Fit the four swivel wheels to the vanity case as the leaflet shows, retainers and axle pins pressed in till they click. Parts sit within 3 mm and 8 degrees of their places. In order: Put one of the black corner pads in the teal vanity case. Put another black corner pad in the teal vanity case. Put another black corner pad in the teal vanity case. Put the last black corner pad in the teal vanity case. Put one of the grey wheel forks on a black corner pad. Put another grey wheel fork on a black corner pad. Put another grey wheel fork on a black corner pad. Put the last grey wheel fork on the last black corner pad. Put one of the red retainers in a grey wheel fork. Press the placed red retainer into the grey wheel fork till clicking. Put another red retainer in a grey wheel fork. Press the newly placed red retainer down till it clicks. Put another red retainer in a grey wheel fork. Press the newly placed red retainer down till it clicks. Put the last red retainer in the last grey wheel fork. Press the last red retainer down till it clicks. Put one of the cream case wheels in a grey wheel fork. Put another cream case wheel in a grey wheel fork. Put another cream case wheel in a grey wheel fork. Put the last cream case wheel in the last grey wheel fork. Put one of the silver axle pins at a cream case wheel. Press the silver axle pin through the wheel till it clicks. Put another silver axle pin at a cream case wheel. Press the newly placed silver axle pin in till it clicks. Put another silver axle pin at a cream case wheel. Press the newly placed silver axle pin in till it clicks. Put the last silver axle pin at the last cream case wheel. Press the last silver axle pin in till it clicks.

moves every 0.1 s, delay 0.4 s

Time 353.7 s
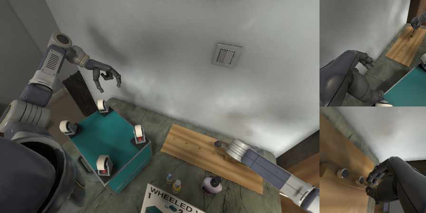C547 R611674314537587467567500574008t515533624i523555626m506556625r490541562l479539556e613602247 L444606373522590463414500448062t515492624i524415625m507415626r490460566l479461560e406582307

R501478499r500501498
R500476498500499500500t502521493l500501499
R498471496500498501500t502521492i498489495r500501499l500501499e509487498
R494465494499496504500e512484495
R485462486496490510500t502522492m500489494r500501499l500501499e516483483
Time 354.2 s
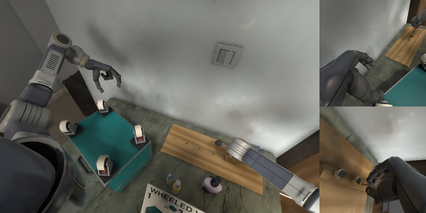C547 R611671314537587467567500574008t515533624i523555625m506556625r490540558l479540553e614601246 L444606373522590463414500448062t515492624i524415625m507415626r490460566l479461560e406582307

R476460477495483517500t502523492m500488494r499501499e518482472
R472459473494480520500
R471459473494479520500t503523491
R471460474494478521500
R470460474493479521500
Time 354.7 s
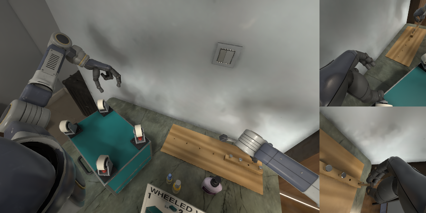C547 R608654311533589468560507580007t515533624i524554625m506556625r490542557l478541551e620594242 L444605373522590463414500448062t515492624i524415625m507415626r490460566l479461560e406582307

R469461475493479521500e505489485
R468463477493479521500
R466465480493479521500
R463467482493480521500
R459469484492486519500
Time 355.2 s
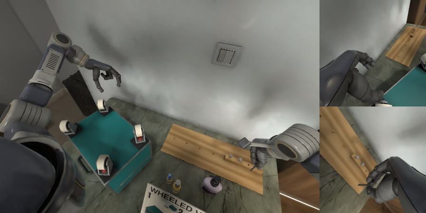C547 R591632297512593466518531593007t515533624i524554625m507556625r490542556l478542551e626586227 L444605373522590463414500448062t515492624i524415625m507415626r490460566l479461560e406582308

R454471486490493517500e498496527
R450473489488500513500e497491535
R447476491487505511500e494491539
R445480494486507510500e490491543
R444482496486507509500
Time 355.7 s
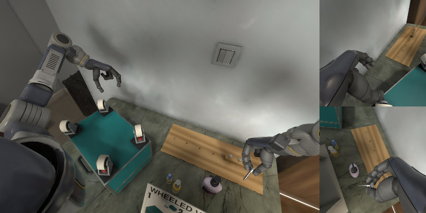C547 R571613286492589455472541587007t515533624i524554625m507556625r490542556l478542551e627584228 L444605373522590463414500448062t515492624i524415625m507415626r490460566l479461560e406582308

R443484498487508508500
R442486499487508508500
R442489501487508509500
R443493504486508510500e473504535
R444501509486509510500e473509529
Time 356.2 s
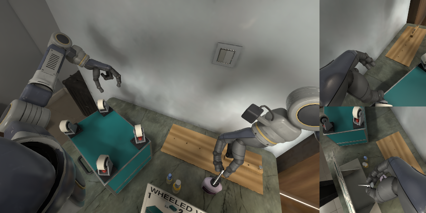C547 R542600281472573437468555577007t515533624i524554625m507556625r490542556l478542551e623579249 L444605373522590463414500448062t515492624i524415625m507415626r490460566l479461560e406582307

R446508514487512510500e472516523
R450517519492519510500e478521512
R456524523497525508500
R463530527499528507500
R468535529500527507500t504523491i498491496m498487493r500501500
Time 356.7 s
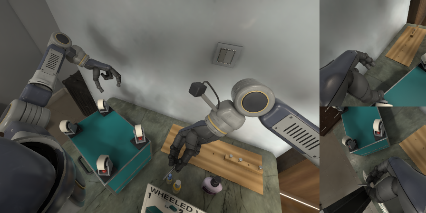C547 R513595282455552427469567567007t515533624i524554625m507556625r490542556l478542551e609580270 L444605373522590463414500448062t515492624i524415625m507415626r490460566l479461560e406581307

R473537530500525506500
R477536529500523505500e486522497
R483529523501518504500e488517497
R489520516501513503500e490513498
R496510509e494508498
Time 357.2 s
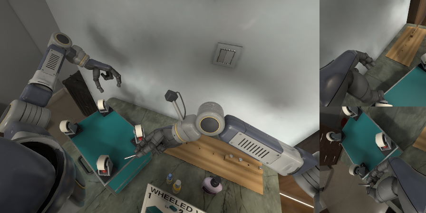C547 R486606295423534447484571569007t515533624i524554625m507556625r490542556l478542551e599593273 L444605373522590463414500448062t515492624i524415625m507415626r490460566l479461560e406582307

R500504502501503500500e498503499
hold
hold
hold
hold
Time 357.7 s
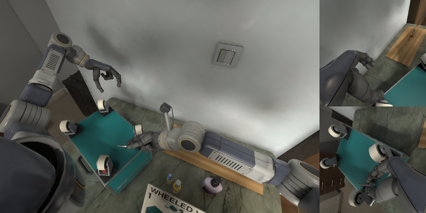C547 R475621309407527474501571570007t516533624i524554625m507556625r490543556l478542551e593601271 L444605373522590463414500448062t515492624i524415625m507415626r490460566l479461560e406582307

R501499499
R502499499
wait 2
Rt501522491i497490496
hold
R500498494498500500500
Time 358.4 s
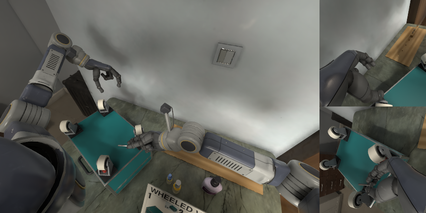C547 R475622309407528475502570571007t516533624i524554625m507556625r490543556l478542551e593601271 L444606373522590463414500448062t515492624i524415625m507415626r490460566l479461560e406582307

R500496486495500500500
R501494475491500501500
R501492465486500501500e504505498
R500492463485500501500e503504500
R500493469488500501500
R501495479492500500500
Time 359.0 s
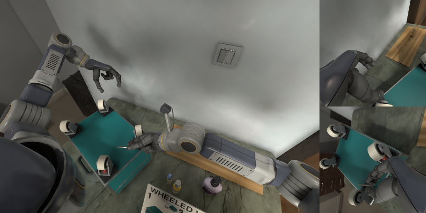C547 R475621306407527474502573568007t516533624i524554625m507556625r490543556l478542551e594601271 L444606373522590463414500448062t515492624i524415625m507415626r490460566l479461560e406582307

R501498489496500500500
hold
hold
hold
R500508503500499501500
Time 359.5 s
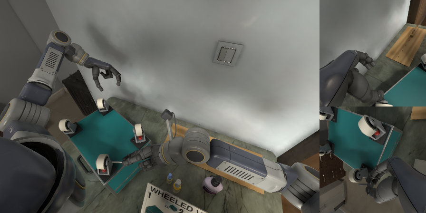C547 R475616292407520470501586552007t516533624i524554625m507556625r490543556l478542551e595602270 L444604373522590464414500448062t515492624i524415625m507415626r490460566l479461560e406581308

R500517508500499502500
R500522511
R499521511501500502500e498508495
R494514507
R490505502
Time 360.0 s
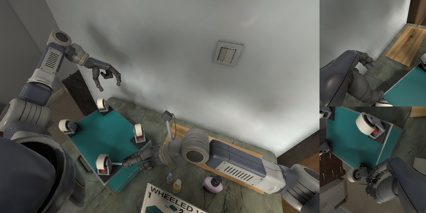C547 R475618291407518469500587549007t516533624i524554625m507556625r490543556l478542551e595603269 L444604373522590463414500448062t515492624i524415625m507415626r490460566l479461560e406581308

R493500499500500500500
R498499499
hold
hold
hold
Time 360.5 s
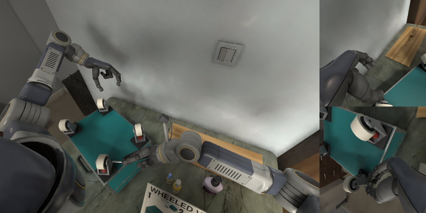C547 R473625295406516469498587550007t516533624i524554625m507556625r490543556l478542551e592606268 L444604373522590463414500448062t515492624i524415625m507415626r490460566l479461560e406581307

R499499498500501500500
R498499498
R497499498501501499500
R497499499
R498500498
R498501498
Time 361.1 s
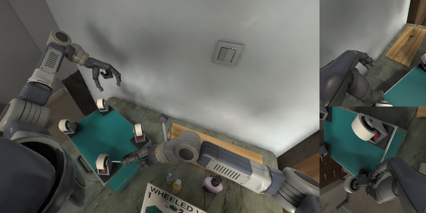C547 R472625296406516469498587550007t516533624i524554625m507556625r490543556l478542551e592606268 L444604373522590463414500448062t515492624i524415625m507415626r490460566l479461560e406581308

R498500498
R497499499
R496499499
R496499499
R496499499
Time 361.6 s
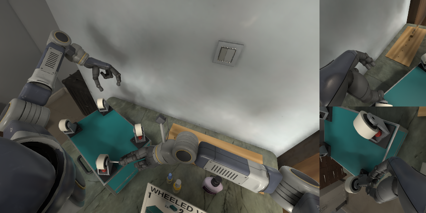C547 R470625295406517470500586551007t516533624i524554625m507556625r490543556l478542551e590606269 L444604373522590463414500448062t515492624i524415625m507415626r490460566l479461560e406581308

R496499499
R497499499
R497499499
R497499499
R498499499t501522492
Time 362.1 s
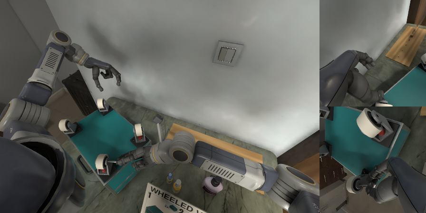C547 R468625295406517470499586550007t516533624i524554625m507556625r490543556l478542551e589606270 L444604373522590463414500448062t515492624i524415625m507415626r490460566l479461560e406581308

hold
R500500498
hold
hold
hold
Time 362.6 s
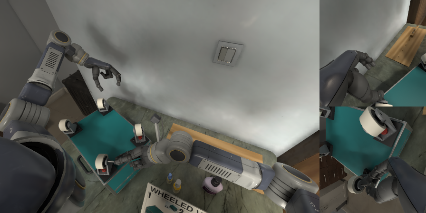C547 R466625296406517470500586551007t516533624i524554625m507556625r490543556l478542551e587606271 L444604373522590463414500448062t515492624i524415625m507415626r490460566l479461560e406581308

hold
Rt500511497i499495498m499493497
Rt500500499i500499500m500499500
Rt500499500i500502500m500502500
Rt500498500i500503500m500503500
Rt500497500i500504500m500504500
Rt500493500i501511500m500510500r500499502l500499501
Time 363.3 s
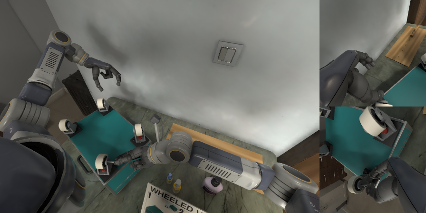C547 R466625296406517470500586551007t515532624i524554625m507556625r490543556l478542551e587606271 L444604373522590463414500448062t515492624i524415625m507415626r490460566l479461560e406581308

Rt500486500i500519500m500517500r500500504l501497503
Rt500480500i500524500m500523500r500499505l500499504
Rt500479500i499524500m500523500r500499503l500499503
Rt500486500m500515500r500497504l500501504
Ri499508500r500498504l501499504
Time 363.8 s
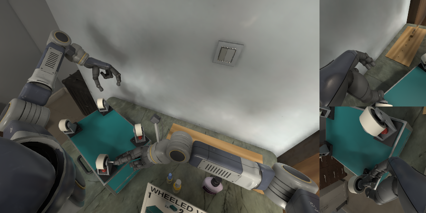C547 R466625296406517470499586551018t515528624i525559625m507562625r490543556l478542551e587606271 L444604373522590463414500448062t515492624i524415625m507415626r490460566l479461560e406581308

Rl501499504
Rr500500502
Rr500500502
R503497500
R508492502501498500500
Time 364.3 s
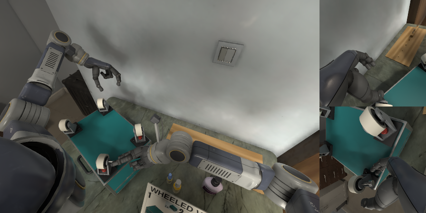C547 R466625296406517470499586550071t515504624i524590625m507590625r490540563l478540557e587606271 L444604373522590463414500448062t515492624i524415625m507415626r490460566l479461560e406581308

R509490503506493500500e507489504
R505492502512487499500
R501493501517483498500
R497492501519480498500
R495491501520479497500
R495491500520478497500
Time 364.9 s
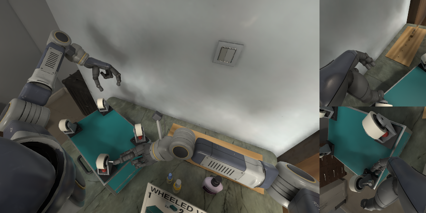C547 R468623297408518466497584553072t515503624i524590625m507590625r490540566l479539559e589604272 L444604373522590463414500448062t515492624i524415625m507415626r490460566l479461560e406581308

R495490499520478498500e490484515
R494490499520479498500e489484514
R494491499520479498500e487484513
R494491498520478498500
R494491498520478498500
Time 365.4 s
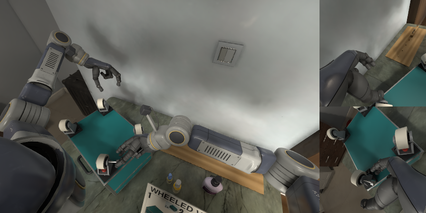C547 R468620297423535447479565573072t515503624i524590625m507590625r490540566l479539559e586597279 L444604373522590463414500448062t515492624i524415625m507415626r490460566l479461560e406581307

R493492497520479498500
R493492497520479498500
R493493497520479498500
R493494497520479498500e485485509
R493495496520479498500e484483509
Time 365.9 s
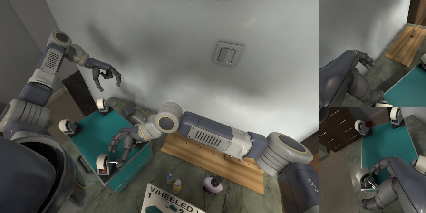C547 R465616297452562438446535577072t515503624i524590625m507590625r490540566l479539559e579589286 L444604373522590463414500448062t515492624i524415625m507415626r490460566l479461560e406581307

R493495496520479497500
R492496495520478497500
R492497495520478498500
R493498495520479498500
R493498495520480498500
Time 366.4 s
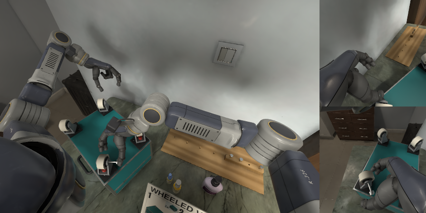C547 R462613296478585452419512558072t515503624i524590625m507590625r490540566l479539559e571581291 L444604373522590463414500448062t515492624i524415625m507415626r490460566l479461560e406581307

R493500495518480498500e488490503
R494500496515483499500
R496500497511488499500
R498499497507493499500
R500500497503497500500
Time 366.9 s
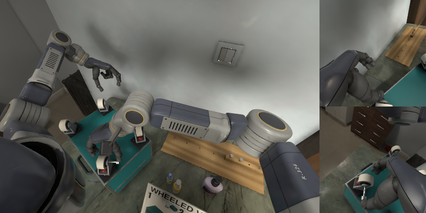C547 R458613295496598482403500524072t515503624i524590625m507590625r490540566l479539559e563575293 L444604373522590463414500448062t515492624i524415625m507415626r490460566l479461560e406581307

R501500498
hold
hold
Ri500501500m500499500
Rt500497501i498505501m499488498
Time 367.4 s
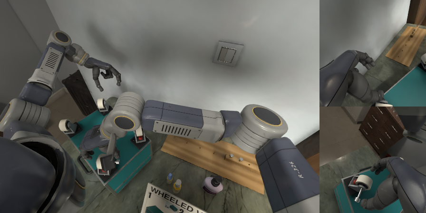C547 R456613295500600500400500503072t515503624i524590625m507590625r490540566l479539559e559572294 L444604373522590463414500448062t515492624i524415625m507415626r490460566l479461560e406581307

Rt500491500i495510500m498469483
Rt500487499i493512499m499457461
Rt501489498i494509498m501469456
Rt500493499m501486469
Rm501497487
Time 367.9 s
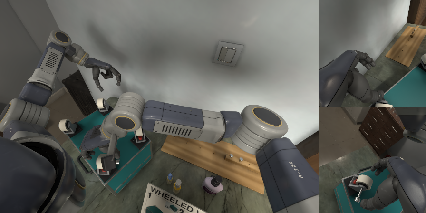C547 R456613295499600499400499504072t515501625i523594626m506582624r490540566l479539559e559573294 L444604373522590463414500448062t515492624i524415625m507415626r490460566l479461560e406581307

Rm500499495
hold
R500502498t500503501i499498500
R500508498501501500500t500510503i499492502m500500498r500501499l500500499
R500515498501502499500t500504501i499500500m501500500r500501500l500501500
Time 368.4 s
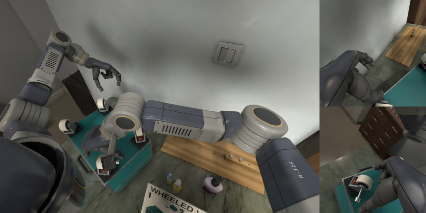C547 R456613295499600499400499504071t515487623i516602625m506544576r490540566l479539559e559573294 L444604373522590463414500448062t515492624i524415625m507415626r490460566l479461560e406581307

R501519499t500506502i500497501
R501519499t501513502i501488501m500500498r500500497l501501498
R501517499t500504501i500499500m499500500r500499500l501500500e500505499
R501512499t500510501i500495501m500500498r500500498l500500499e501504499
R501505499t500491498i500513498m500500502r500500502l500499501e501504499
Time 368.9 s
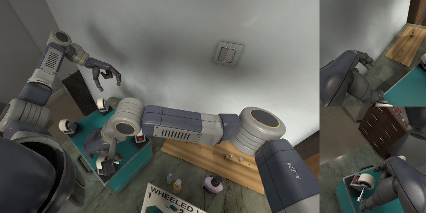C547 R456617295500600500400500505061t515494625i515597626m506543574r490541566l478539559e559574294 L444604373522590463414500448062t515492624i524415625m507415626r490460566l479461560e406581307

Rt500491498i500509498e499501500
Rt500490498i500509498l500500501
R500499498t500497499i500503499
Rt500501500
R501499498500501501500t500509501i500493500
